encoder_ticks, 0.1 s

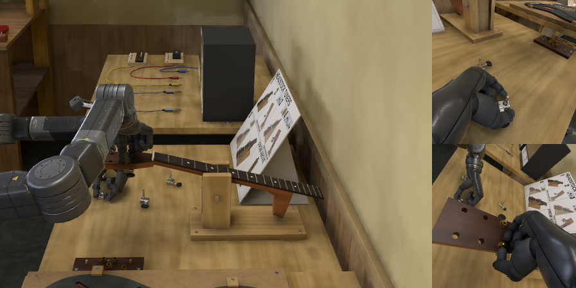R joints 113 28 -83 90 98 -67 7, 538 -9 193, 0 -1 -100, 53 85 -1, 7, tips 18 31 107, 18 63 108, 6 43 74, -10 40 66, -21 39 60. L joints 61 52 -51 86 117 -69 -9, 496 185 14, -47 -52 -72, -74 67 0, 15, tips 15 -26 124, 15 -68 126, 7 -44 74, -10 -40 66, -21 -39 60. Torso joints 177. Base. Camera 295 -1468 865, 28 88 -39, 96 -30 2
3335,2369,1104,3076,3161,1289,2122,7,18,31,107,18,63,108,6,43,74,-10,40,66,-21,39,60,2746,2645,1472,3031,3375,1262,1944,15,15,-26,124,15,-68,126,7,-44,74,-10,-40,66,-21,-39,60,177,0,0,2048

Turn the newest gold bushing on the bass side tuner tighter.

3242,2303,1239,2919,3287,1141,1697,7,18,31,107,18,63,108,6,44,74,-10,40,66,-21,39,60,2746,2645,1472,3032,3374,1263,1945,7,15,-30,124,15,-62,126,7,-44,74,-10,-40,66,-21,-39,59,176,0,0,2048
